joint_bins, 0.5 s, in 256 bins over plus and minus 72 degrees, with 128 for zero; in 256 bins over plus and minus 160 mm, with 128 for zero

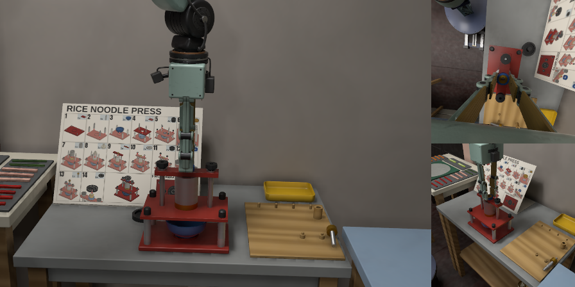R joints -18 24 113 0 43 43, 654 202 976, 0 0 -100, 43 90 0, 36. Torso joints 26. Camera 194 -965 1406, 40 87 -30, 91 -41 3

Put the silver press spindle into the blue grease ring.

128 127 128 128 129 128 69 128
